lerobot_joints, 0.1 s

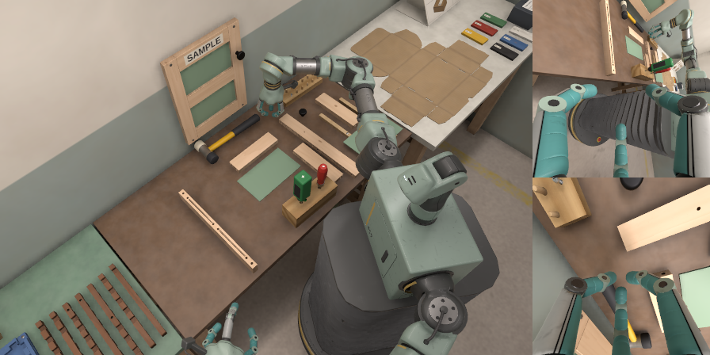R joints 108 103 -101 98 -135 115 63, 278 -652 75, 5 -7 -100, 29 95 -5, 17, tips 0 -17 147, 14 8 147, -14 8 147. L joints 80 43 -62 80 -80 106 -99, 503 133 223, -26 -81 -53, -16 -50 85, 79, tips 0 47 147, 41 -24 147, -40 -24 146. Torso joints 277. Base. Camera 434 373 1233, -7 -53 -84, -99 17 -3
{"right_j1.pos": 108.2, "right_j2.pos": 103.1, "right_j3.pos": -101.1, "right_j4.pos": 97.6, "right_j5.pos": -134.8, "right_j6.pos": 114.8, "right_j7.pos": 63.4, "right_grip.pos": 12, "right_thumb_x.pos": 0.0, "right_thumb_y.pos": -16.5, "right_thumb_z.pos": 146.7, "right_index_x.pos": 14.3, "right_index_y.pos": 8.3, "right_index_z.pos": 147.0, "right_middle_x.pos": -14.5, "right_middle_y.pos": 8.1, "right_middle_z.pos": 146.7, "left_j1.pos": 79.9, "left_j2.pos": 42.9, "left_j3.pos": -62.4, "left_j4.pos": 80.0, "left_j5.pos": -80.0, "left_j6.pos": 106.0, "left_j7.pos": -99.3, "left_grip.pos": 55, "left_thumb_x.pos": 0.0, "left_thumb_y.pos": 47.5, "left_thumb_z.pos": 147.0, "left_index_x.pos": 40.8, "left_index_y.pos": -23.9, "left_index_z.pos": 146.6, "left_middle_x.pos": -40.4, "left_middle_y.pos": -24.1, "left_middle_z.pos": 146.1, "t1.pos": 277.1, "forward.pos": 0.0, "left.pos": 0.0, "turn_left.pos": 0.0}

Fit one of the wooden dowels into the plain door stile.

{"right_j1.pos": 105.7, "right_j2.pos": 105.3, "right_j3.pos": -98.7, "right_j4.pos": 84.0, "right_j5.pos": -134.4, "right_j6.pos": 111.6, "right_j7.pos": 52.7, "right_grip.pos": 12, "right_thumb_x.pos": 0.0, "right_thumb_y.pos": -16.7, "right_thumb_z.pos": 146.7, "right_index_x.pos": 14.7, "right_index_y.pos": 8.2, "right_index_z.pos": 147.3, "right_middle_x.pos": -14.4, "right_middle_y.pos": 8.7, "right_middle_z.pos": 147.1, "left_j1.pos": 79.8, "left_j2.pos": 42.9, "left_j3.pos": -62.4, "left_j4.pos": 79.9, "left_j5.pos": -80.0, "left_j6.pos": 106.1, "left_j7.pos": -99.4, "left_grip.pos": 55, "left_thumb_x.pos": 0.0, "left_thumb_y.pos": 47.4, "left_thumb_z.pos": 147.0, "left_index_x.pos": 41.1, "left_index_y.pos": -24.2, "left_index_z.pos": 146.6, "left_middle_x.pos": -40.2, "left_middle_y.pos": -23.8, "left_middle_z.pos": 146.1, "t1.pos": 277.3, "forward.pos": 0.0, "left.pos": 0.1, "turn_left.pos": 0.0}
